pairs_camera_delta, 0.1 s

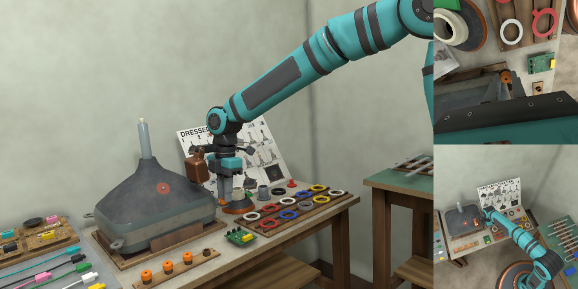R 23 154 967, 0 99 13, 58 10 -81, 22. Camera 433, -10 -97 -20

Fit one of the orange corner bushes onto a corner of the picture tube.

position x=+0 y=+5 z=+1 grip=-8
